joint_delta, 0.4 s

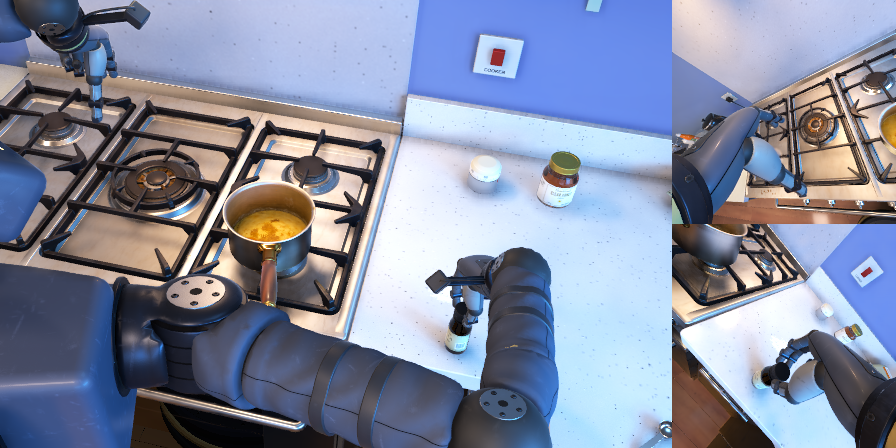R joints 74 128 -92 108 114 -39 -31, 268 -605 94, 0 0 -100, 100 0 0, 23, tips 16 27 124, 24 65 125, 6 64 125, -10 40 62, -21 39 55. L joints 118 8 -86 89 -99 93 -100, 518 -64 341, 0 0 -100, -100 0 0, 96, tips 15 12 123, 23 -106 124, 6 -106 125, -10 -40 67, -21 -39 60. Torso joints 736. Camera -414 -303 952, 71 -10 -69, -9 -99 4

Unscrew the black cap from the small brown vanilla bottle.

R489506530512497486520485t501519494i498491497m500490496r500501496l500500498 L483521508524493474518480t500485501i501514501m500515500r500500500l500500501
